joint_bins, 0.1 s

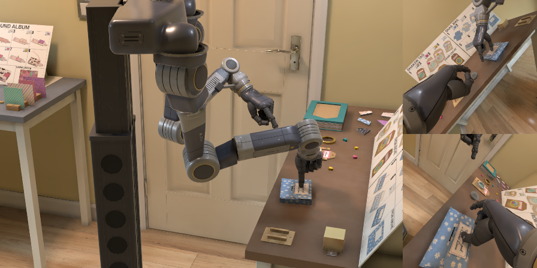R joints -58 24 52 83 19 -83 -69, 438 46 35, 2 6 -100, 25 97 7, 39, tips 16 20 124, 21 105 124, 6 43 74, -10 40 66, -21 39 59. L joints 32 -3 18 115 54 -103 -73, 344 277 109, 18 -16 -97, -74 63 -24, 0, tips 32 -78 94, 29 -110 122, 5 -40 64, -10 -38 58, -22 -38 54. Torso joints 630. Base. Camera 100 -1560 857, 2 92 -38, 100 -2 -1

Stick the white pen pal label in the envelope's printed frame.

128 129 127 129 127 127 130 104 128 128 128 128 127 128 128 128 128 128 128 128 128 128 128 128 128 128 128 128 128 128 2 128 128 128 128 128 128 128 128 128 128 128 128 128 128 128 128 128 128 128
